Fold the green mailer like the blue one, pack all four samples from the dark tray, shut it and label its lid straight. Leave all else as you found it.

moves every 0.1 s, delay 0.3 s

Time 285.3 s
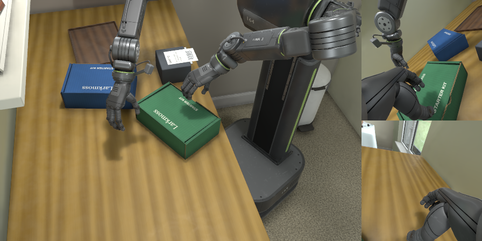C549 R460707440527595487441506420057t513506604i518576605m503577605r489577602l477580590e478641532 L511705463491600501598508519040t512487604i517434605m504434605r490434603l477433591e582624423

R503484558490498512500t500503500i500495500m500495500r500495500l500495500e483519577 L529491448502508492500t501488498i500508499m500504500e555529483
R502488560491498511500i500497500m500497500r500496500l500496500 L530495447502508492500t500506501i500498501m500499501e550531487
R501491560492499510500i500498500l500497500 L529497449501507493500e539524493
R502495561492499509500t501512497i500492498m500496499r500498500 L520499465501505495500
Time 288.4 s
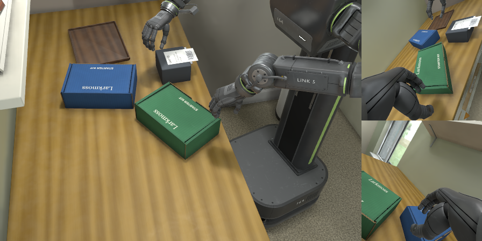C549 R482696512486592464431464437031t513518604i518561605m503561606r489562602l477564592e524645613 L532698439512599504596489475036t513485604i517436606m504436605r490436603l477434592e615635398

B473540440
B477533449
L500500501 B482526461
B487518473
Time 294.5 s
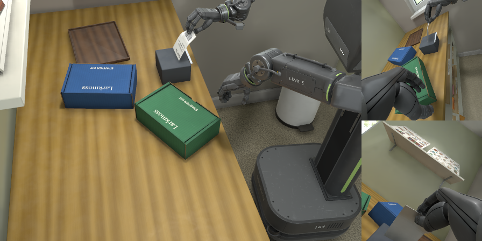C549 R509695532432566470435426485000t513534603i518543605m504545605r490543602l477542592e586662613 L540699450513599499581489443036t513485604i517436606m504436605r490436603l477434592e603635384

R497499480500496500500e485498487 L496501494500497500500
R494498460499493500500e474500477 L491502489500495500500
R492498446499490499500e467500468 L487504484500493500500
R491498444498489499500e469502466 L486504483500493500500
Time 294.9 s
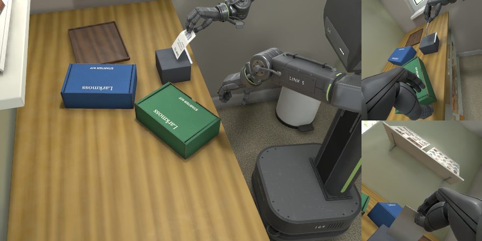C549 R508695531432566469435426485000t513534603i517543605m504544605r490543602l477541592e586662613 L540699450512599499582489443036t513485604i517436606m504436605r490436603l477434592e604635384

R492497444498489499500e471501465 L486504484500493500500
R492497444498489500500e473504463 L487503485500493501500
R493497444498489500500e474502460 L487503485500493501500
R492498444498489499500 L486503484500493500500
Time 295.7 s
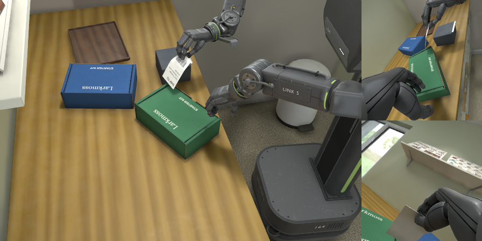C549 R501694491444566450439426471000t513534603i517543605m504544605r490543602l477541592e566663590 L529701439513599502590489458036t513485604i517436606m504436605r490436603l477434592e603637384

R492497445498489500500e489506451 L487503485499493500500e495510501
R492498448498490500500e492510452 L487503485500493500500e494508502
R495498465e496507467 L491502491500495500500
R498498484499497500500e499506483
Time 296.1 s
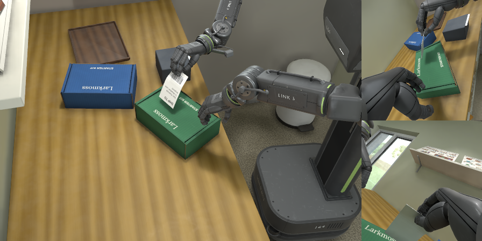C549 R497693470452565441443426464000t513534604i517543605m503543605r490543602l477541592e560665574 L523703433512599503593490466036t513485604i517436606m504436605r490436603l477434592e601639384

R501498498500499500500e500503495 L501499501
hold
R501499502
Rm500496498l500499500
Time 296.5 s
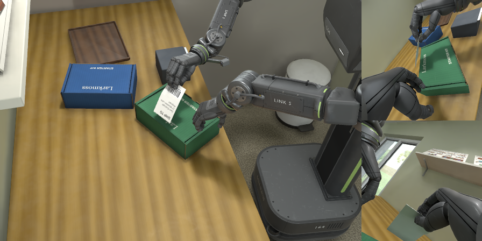C549 R495693458457565437446426461000t513534604i517543605m503543605r490543602l477541592e557667562 L520704430512599504595489471036t513485604i517436606m504436605r490436603l477434592e600640385

hold
hold
R501498502
hold
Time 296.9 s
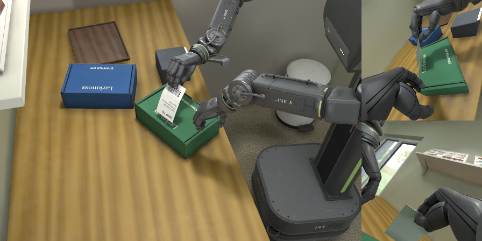C549 R495693458457565437445426461000t513534604i517543605m503543605r490543602l477541592e557667561 L520704430512599504595489471036t513485604i517436606m504436605r490436603l477434592e600640384

hold
hold
R502508501502499502500
R503517502504498504500
R506523505504498505500
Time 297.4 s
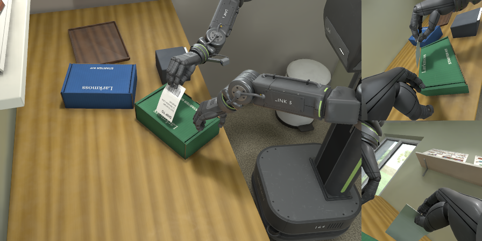C549 R495693458457565437445426461000t513534604i517543605m503543605r490543602l477540592e557667562 L520704430512599504595489471036t513485604i517436606m504436605r490436603l477434592e600640384

R508523508503499503500
R512522511
R514521513e505514512
R514521513 L501499501
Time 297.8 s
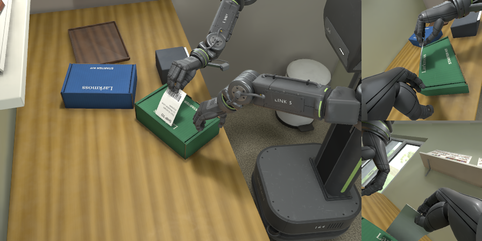C549 R496699459455566439449426456000t513534604i517543605m503543605r490543602l477540592e558671562 L520704430512599504595489471036t513485604i517436606m504436605r490436603l477434592e600640384

R512521513 L500499502
R510520510m501496497 L494501506
R508518508 L488504512
R506517506 L478508520
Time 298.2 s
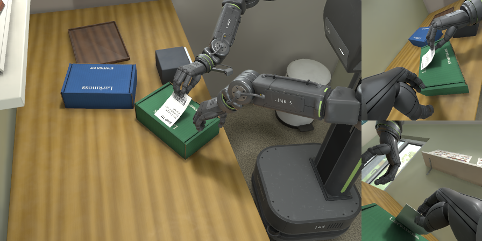C549 R500707463455566440450426456000t513534604i517543605m503543605r490543602l477540592e560676566 L520704430512599504595489471036t513485604i517436606m504436605r490436603l477434592e600640384

R505515505 L473510524
R503509503 L480508519
hold
L499500503
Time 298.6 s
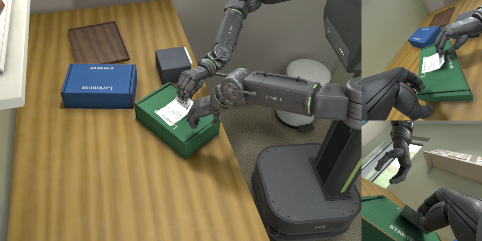C549 R503714466455566440450426456000t513534604i517543605m504543604r490543602l477540592e563682569 L515706435513599504595489471036t513485604i517436606m504436605r490436603l477434592e596641388

hold
L501499501
R501498501
R499494501500499500500
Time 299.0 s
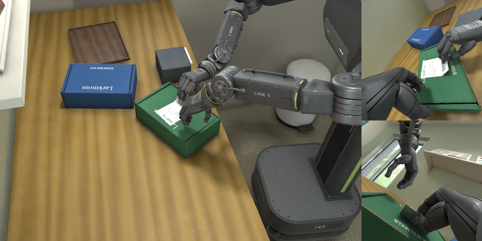C549 R503716466455566440450426456000t513534604i517543605m504542604r490543602l477540592e564685569 L511708438512599503595489471036t513485604i517436606m504436605r490436603l477434592e590642392

R499489501499498500500
R498489501499497500500
R498493502499496499500e500499501
R498497503499496499500e502503501
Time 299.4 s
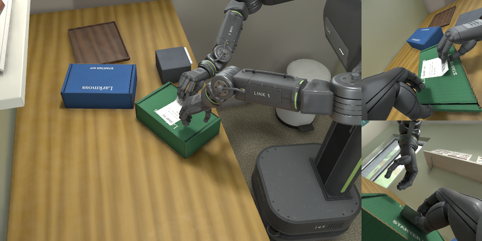C549 R503715466456566439450426455000t513534604i517543605m504542604r490543602l477540592e564684569 L511708438512599504595489471036t513485604i517436606m504436605r490436603l477434592e590642392

R498500504499496499500
R500503503
R501505503
R502506502
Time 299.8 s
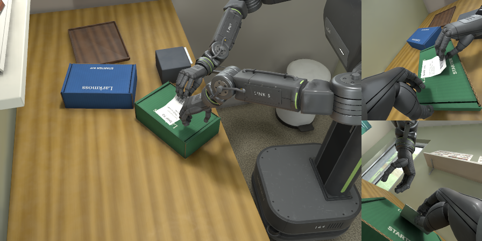C549 R502713466459566437451426454000t513534604i517543605m504542604r490543602l477540592e563684570 L511708438512599504595489471036t513485604i517436606m504436605r490436603l477434592e590642392

R502506502
R502504501
hold
hold
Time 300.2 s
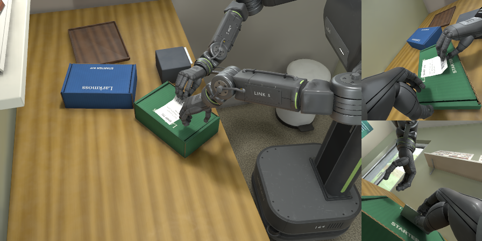C549 R502715467461566436452426453000t513534604i517543605m504542604r490543602l477540592e565687570 L511708438512599504595489471036t513485604i517436606m504436605r490436603l477434592e590642392

hold
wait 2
R502499500t499507498l500499499
hold
hold
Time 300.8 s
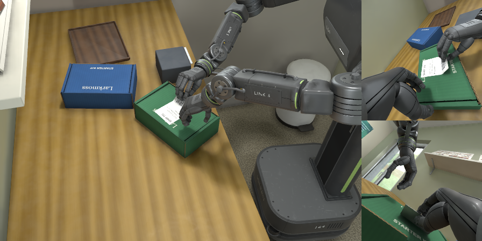C549 R502716467461566436452426453000t513534604i517543605m504542604r490543602l477540592e566688570 L511708438512599504595489471036t513485604i517436606m504436605r490436603l477434592e590642392

hold
L493514511499499498500
L485528520499498496500
L486532519499499496500
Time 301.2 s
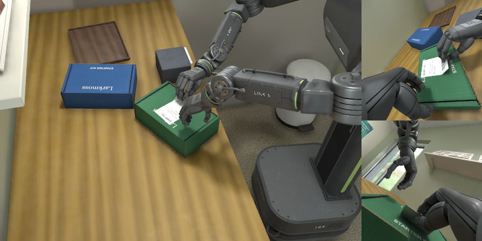C549 R502716467461566436452426454000t512534604i517543605m504542604r490543602l477539591e566688570 L511708438512599503595489471036t513485604i517436606m504436605r490436603l477434592e590641392

R501498501 L492525511499499497500
R501493500 L499514504
R500487499t500508497m500498499 L502506501
R498484498 L503505500500500500500
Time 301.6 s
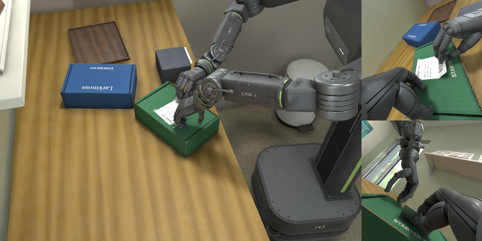C549 R502716467461566436452426454000t512533604i517543605m504542604r490543602l477540591e566688570 L507717444517599503595485473036t513485604i517436606m504436605r490436603l477434592e583645398

R496484496500499500500
R495484495 Li501500500
R495484495 Lm500498501
R496484496
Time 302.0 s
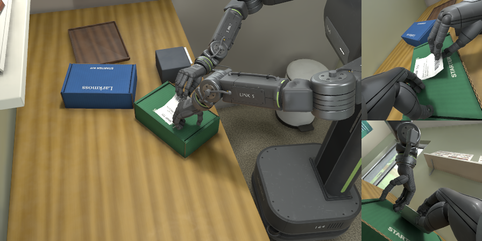C549 R502712466461566436452426454000t512534604i517543605m503542604r490543602l477539591e564685570 L506718444516599502595485473035t513485604i517437605m503437605r490436603l477434592e582647400

R497486497 Li501499500m500497502
R498491498
R499495499 Lm500496502r500500499
Li500498500
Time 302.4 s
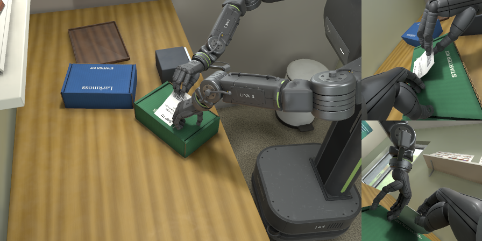C549 R500706465461566435452426453000t512534604i517543605m503543604r490543602l477539591e562681568 L506718444516599503595486473035t513485604i518437605m504438604r490436602l477434592e582647400

hold
Lm500495502
Lr500500501
hold
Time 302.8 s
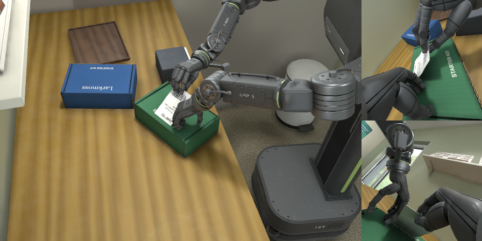C549 R499705464461566435452426453000t512534604i517543605m503543604r490543602l477539591e561679568 L506718444516599502595486473035t513485604i518437605m504438604r490436602l477434592e582647400

Lm500495503
R500501500
Li499499500m499494503
R500500500
hold
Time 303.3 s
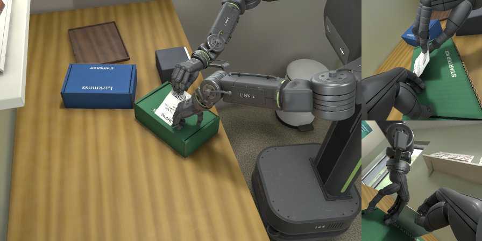C549 R499705464461566435452426453000t512534604i517543605m503543604r490543602l477539591e561679568 L506718444516599502595486473036t513485604i518436605m503437604r490436602l477434592e582647400

Li500501500m500493503
hold
R501501501
R502506503500499500500e502505501 Lm500492503
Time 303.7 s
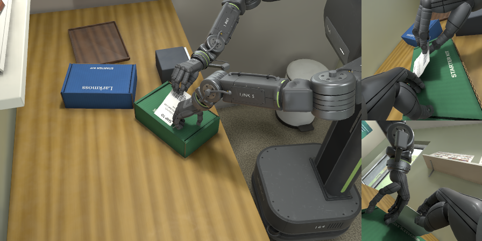C549 R499705464461566435452426453000t512534604i517543605m503543604r490543602l477539591e561679568 L506718444516599502595486473036t513485604i517435605m503437605r490436602l477434592e582647400

R503510505
R503512505500499500500
R504513504 Lm500492503
R505515505
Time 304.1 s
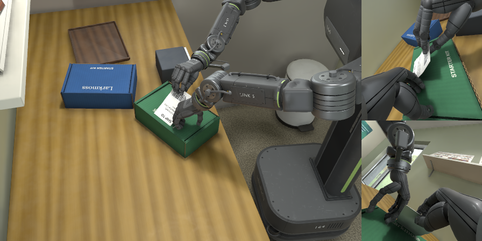C549 R499705464461566435452426453000t512534604i517543605m503543604r490543602l477539591e562680568 L506718444516599502595486473036t513485604i517436605m503437605r490436602l477434592e582647400

R505516505 Lm500491503
R504518504
R502514503
R501508501
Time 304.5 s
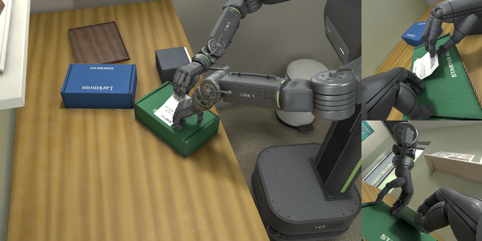C549 R501711466462566435453426453000t512534604i517543605m503543604r490543602l477539591e564684569 L506718444516599502595486473036t513485604i517436605m503437605r490436602l477434592e582647400

Lm500490503
hold
hold
L502499500
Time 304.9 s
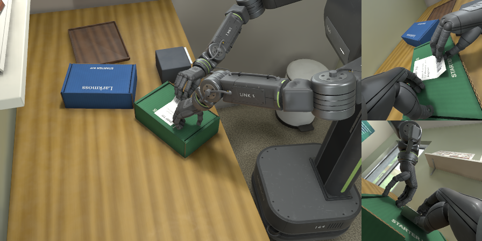C549 R502716467462566435453426453000t512534604i517543605m503543604r490543602l477539591e567690569 L506718444516599502595486473036t513485604i517436605m503437605r490436602l477434592e582647400

L501493501e498495503
L492490507501500501500m500490503
R501500501 L481489514501500503500m500494501
L471495523501500504500m500504498
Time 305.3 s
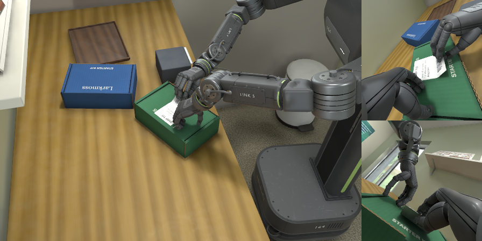C549 R502716467462566435453426453000t512534604i517543605m503543604r490543602l477539591e567691569 L506718444516599502595485473036t513485604i517436605m503436605r490436602l477434592e582646400

L469504527m500508497
L478512522500500502500m500508497
L490515511m500505499
L498510503m500502500
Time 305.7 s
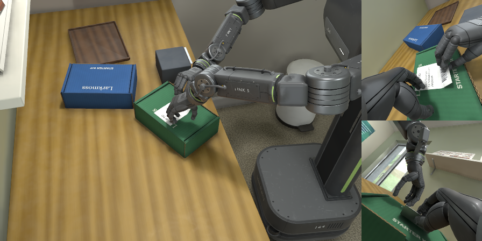C549 R501716467462566435453426452000t512534604i517543605m503543604r490543602l477540591e567691569 L500715448514599503595488473040t513485604i517436605m503428608r490436602l477434592e579646404

hold
hold
R501498500t501506498i500496498m500498499
Rt500502500i500499500m500499500 Li501498501m500498502r500499500
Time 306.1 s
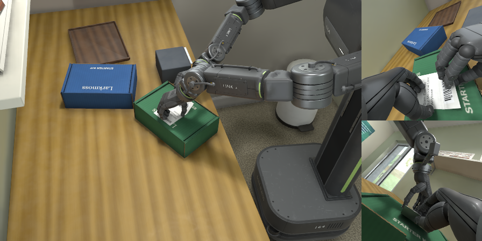C549 R501716467462566435453426453000t512534604i517543605m503543604r490543602l477539591e567691569 L494718454512599503596490473035t513485604i517437605m503437604r490436602l477434592e574650411

R502497500t500499500i500501500m500501500r500501500l500501500 Lm501497502
Rt500499500i500501500r500502500l500502500
R501497501t501498500i500502500m500502500r500503500l500503500 L503506500i501497500m501496502
R501497502t501498500i500503500m500503500r500503500l500503500
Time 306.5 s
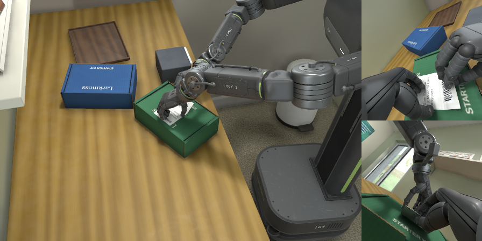C549 R501716467462566435453426453000t512533604i518543605m503543604r490543602l477539591e567690569 L494718454511599503596490473035t513485604i517438605m503438604r490437602l477434592e574650411

R501497502t501495499i500508500m500508500r500508500l499507500 Li500496500m500495502
R502497502t502491499i500510500m500510500r500510500l499514501 Li500496501m500495503
R505496505t502491500i500509501m500509501l499512501 Lm500494503
R508496508t503492500r500506501 Li500496501
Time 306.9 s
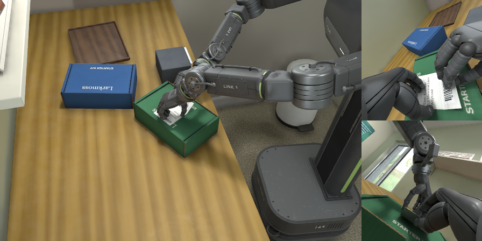C549 R502716467462566435453426453002t511530605i518545605m503545604r490545602l477542591e566690570 L494718454511599504596491473035t513485604i518438605m504438604r490436602l477434592e574650411

R510496510l500505500 Lm499492503
R510497511i500501500 L502506499500500499500i500495501
R510496511t503498499 L502506498m499491503
R510496511t503499499 Li499494500m499490503
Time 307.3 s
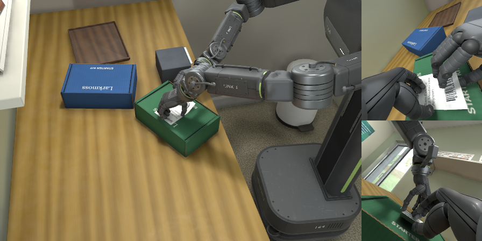C549 R503715468462566435453425453022t511520604i518555605m503555605r490555602l476555592e566689571 L494718454511599504596491473034t513485604i518438605m504439604r490436602l477434592e574650411

R506498507t500503500 Lm499490503
R502500502t499505501
Rt498504501 Lm499490503
Li500499500
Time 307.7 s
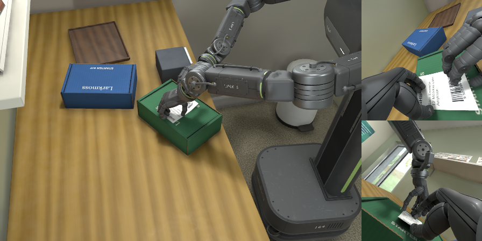C549 R506714471461565435453425453025t514518604i518555605m503555605r490557602l477558592e567687576 L494718454510599504596491472035t513485604i518437606m504438605r490436602l477434592e574650411

Rt499501500 Lm499489503
Li500500501
Li500501500m498488503
hold
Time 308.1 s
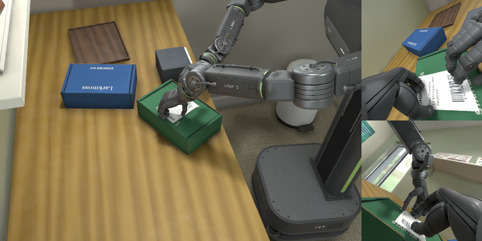C549 R507714472462566435453426453021t513522605i518556605m503555605r490557602l477558592e567686577 L494718454510599504596491473037t513485604i517433605m504438605r490436602l477434592e574650411

R499500499 Li500502500m499487503
Lm499487503
Li501502500
Lm499486503
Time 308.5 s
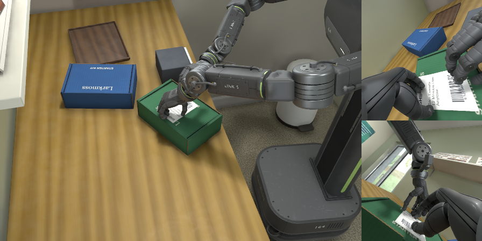C549 R507714472462566435453426453021t512522605i518556605m503555605r490557602l477558592e567686577 L494718454510599504596491473037t513485604i517434605m503438605r490436602l477434592e574650411

Li501503500
Li500502500
R499494508 L501503498i500501500m499485503
R497483523e501484521 L501496498i499500500
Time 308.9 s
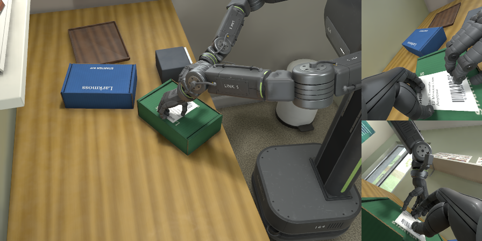C549 R507714472462566435453426453021t512522605i518556605m503555605r490557602l477558592e567686577 L494718454510599504596491473036t513485604i518435605m503438605r490436602l477434592e574650411

R492474536e504479531 L508493505m499485503
R487471541 L521495519i500499500e502485499
R481471539 L526502524m500497500
R474472536 L519509517m501505499
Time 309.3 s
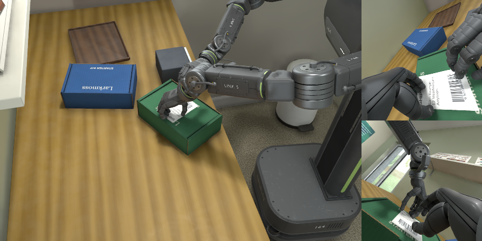C549 R506711475462566435453426453021t512522605i518556605m503555605r490557602l477558592e567684580 L494717454511599504596491473037t513485604i518437605m503434606r490436602l477434592e574650411

R465475532 L509512507m501510498
R457479527 Lm501512498
R463486519 L502505499m501513499
R478492510 L502496499m501512500
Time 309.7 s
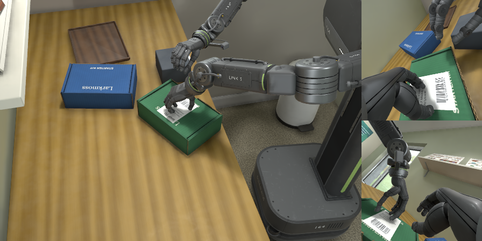C549 R500701490462566435453426453021t512522605i518556605m503555605r490557602l477558592e570679589 L501717460511599504596491473043t513485604i518436605m502424607r490436602l477434592e575645410

L510492505m501510500
L522493518m500505500
R503498500 L525500523m500499500e499491504
L517510516m500496500e497497506
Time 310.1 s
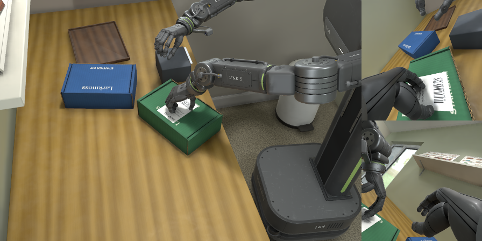C549 R488696498462566435453426452021t512522605i518556605m503555605r490557602l477558592e569682587 L501718461510599504596491473038t513485604i518436605m503434605r490436602l477434592e575645410

L507513507e496505505
Le497506503
L502501499
L502493499m500497501
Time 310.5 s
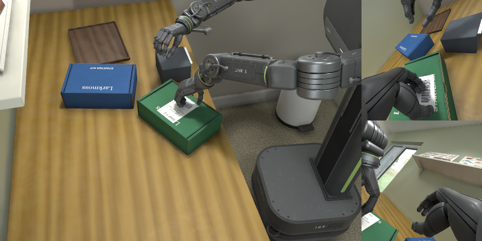C549 R487695498462566435453426453021t512522605i518556605m503555605r490557602l477558592e570682587 L508718467511599504596490473035t513485604i518436605m504438605r490436602l477434592e576642411

L506481495m500497502
L513467487
L523461478m499500500
L528462470m500501499e529480470
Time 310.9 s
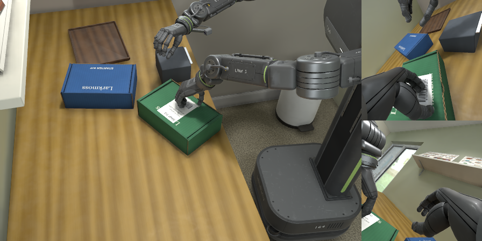C549 R487695498462566435453426453021t512522605i518556605m503555605r490557602l477558592e570682587 L508718467511599504596490473036t513485604i518436605m504437605r490435602l477434592e576642411

L531467465e534484467
L532473460e537490466
L533478457e542496464
L534484454e544502465
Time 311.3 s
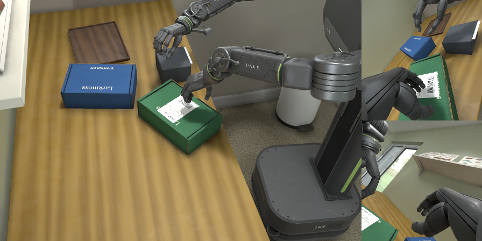C549 R487695498462566435453426453021t512522605i518556605m503555605r490557602l477558592e570682587 L514706460511599504596490473037t513485604i518436605m503436605r490435602l477434592e583636402

L529490462
L518495478
L507498492
hold
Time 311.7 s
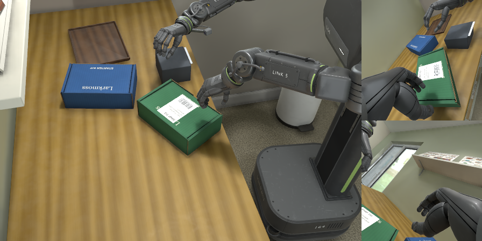C549 R487695498462566435453426453021t512522605i518556605m503555605r490557602l477558592e570682587 L525698444511599504596491473037t513485604i518436605m504436605r490435602l477434592e598633388

hold
hold
hold
hold
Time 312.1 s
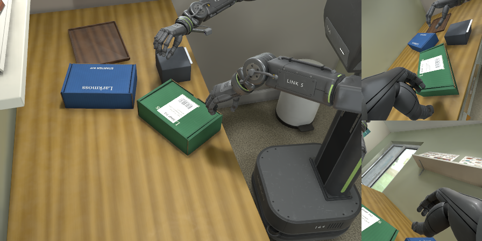C549 R487695498462566435453426453021t512522605i518556605m503555605r490557602l477558592e570682587 L529696439512599504596490473037t513485604i518436605m504436605r490435602l477434592e604634384

R502498501 L501499500
R502498501 L501499500
R502498501
hold
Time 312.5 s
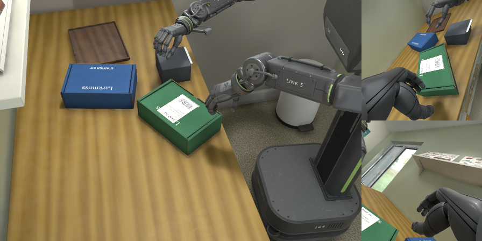C549 R487695498462566435453426453021t512522605i518556605m503555605r490557602l477558592e570682587 L529696439512599504596490473037t513485604i518436605m504436605r490435602l477434592e604634384

hold
R507496507t500496500i500505500m500505500r500504500l500505500 L504496494t500505500i500495500m500495500r500495500l500495500e504506496
R512492513t500491500i500510500m500510500r500510500l500510500 L506493487t500510500i500490500m500490500r500490500l500492500e511510491
R515490517t500485500i500515500m500515500r500511500l500515500 L508491481t500515500i500485500m500485500r500485500l500488499e514510490
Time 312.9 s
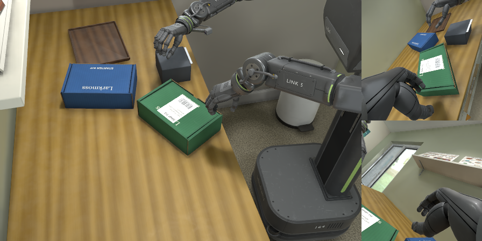C549 R487695498462566435453426453021t512522605i518556605m503555605r490557602l477558592e570682587 L529696438512599504596490473037t513485604i518436605m504436605r490435602l477434592e604634384

R516490518t500482500i500517500m500517500r500515500l500516498 L509490480t500518500i500483500m500483500r500485499l500487497
R515490518t500481500i500518500m500518500r500516500l500515496 L508490480t500517499i500485499m500483500r500483500l500488495
R515490518t500481499i500515500m500519500r500521500l500513495 L507490481l500491496
R515490518t500486498i500511499m500515500r500514499l500511495 L507490481i500496499r500493500l499494497
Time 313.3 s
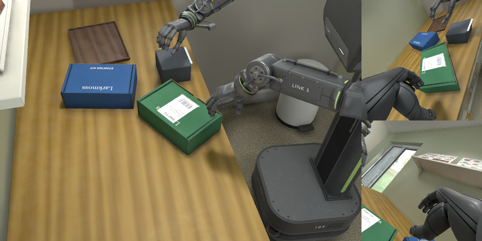C549 R491692502462566435453426453042t512512605i518567606m503567605r490566603l476570592e572679592 L531694433512599504596490473059t513496605i518424606m504424605r490424603l477424591e607637381

R515491518i500508498r500509499 L508491481i500498499
R515491517r500504499 L508491481
R515490517i500503499 L508490481l500499499
R515490517 L508490481
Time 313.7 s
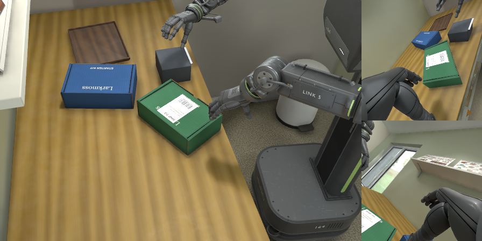C549 R496689509462566435453426453081t512491604i518585605m503588606r490587602l476586587e576676600 L533691426512599504596490473081t513510603i518412605m504411605r489410602l477414587e613639378

R514490517 L507491482
R510493512 L505494488
hold
hold
